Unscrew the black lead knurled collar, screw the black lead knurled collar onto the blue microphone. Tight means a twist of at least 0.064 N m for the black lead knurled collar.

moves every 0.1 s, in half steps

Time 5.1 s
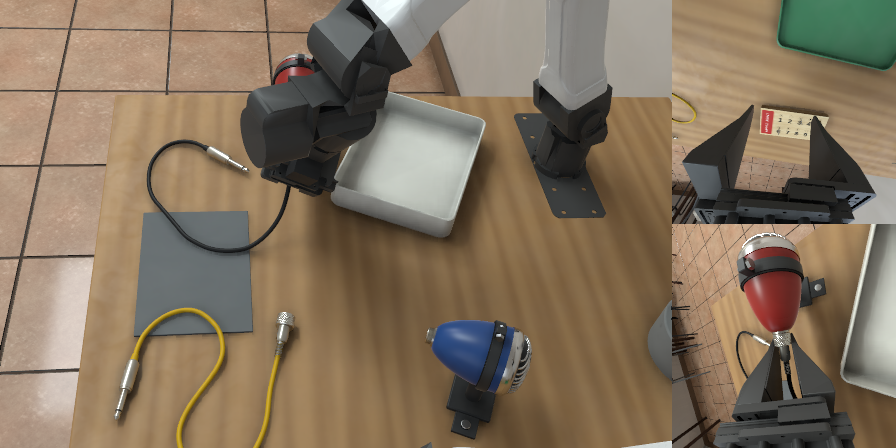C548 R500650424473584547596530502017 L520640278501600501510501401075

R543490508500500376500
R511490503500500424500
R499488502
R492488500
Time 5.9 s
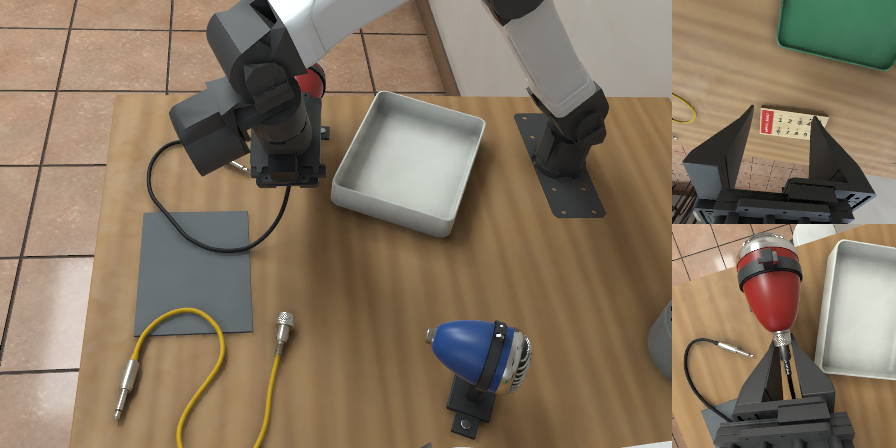C548 R502651425511588547599486502020 L520640278501600501510501401075

R437466489499504603500
R431450488496510651500
R432432482494512683500
R435422479491514696500
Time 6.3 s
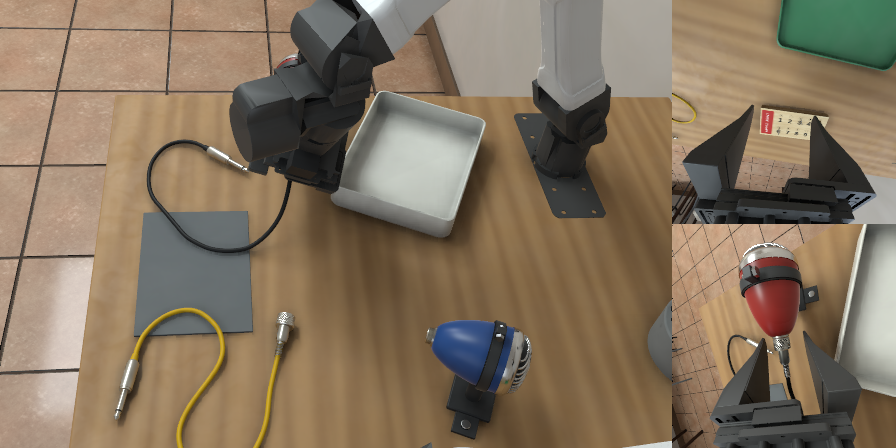C548 R500648425466581548593537503048 L520640278501600501510501401075

R446420482488518694500
R467424490490518676500
R484424496491516655500
R496434499494512625500
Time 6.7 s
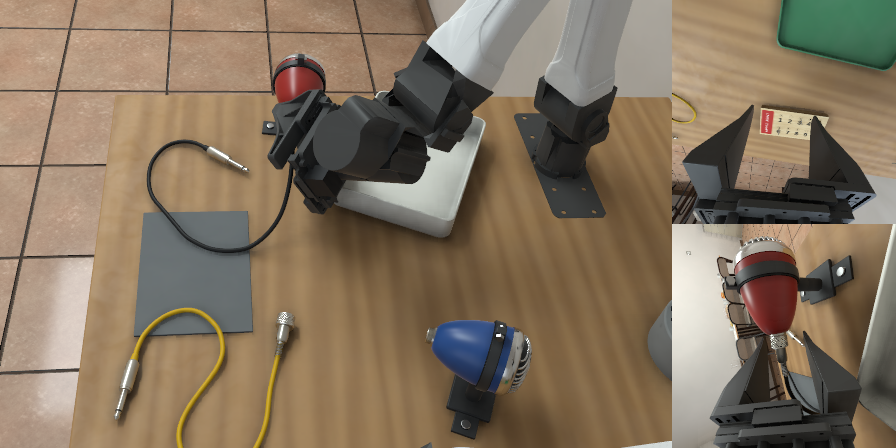C548 R500646425423541549548588502048 L520640278501600501510501401075

R504450501495508598500
R505476503501506562500
R505506503505502528466
R502518501505498497500
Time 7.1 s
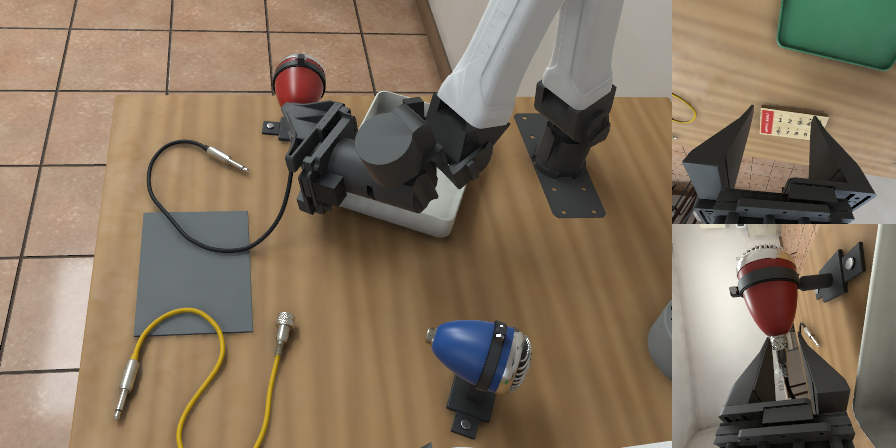C548 R501645426416519550523597503025 L520640278501600501510501401075

R500524502503496468500
R516544508502494432500
R534552514502496399500
R553556516502496368494
